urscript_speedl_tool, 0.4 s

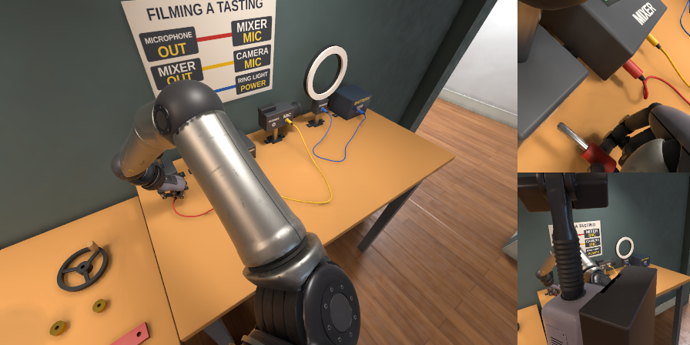R -260 532 414, -24 97 1, 86 21 46, 3, tips 14 28 90, 16 48 91, 6 38 52, -9 36 47. Base. Head -62 46. Camera 550, 0 72 70, 100 0 0

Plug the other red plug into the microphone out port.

speedl(in_tool([0.029, -0.001, 0.003, 0.00, 0.00, 0.00]), a=5)
rq_move(255)
set_thumb([0.000, 0.000, 0.000])
set_index([0.000, 0.000, 0.000])
set_middle([0.000, 0.000, 0.000])
set_ring([0.000, 0.000, 0.000])
set_base([0.000, 0.000, 0.000])
set_head([0.00, 0.00])
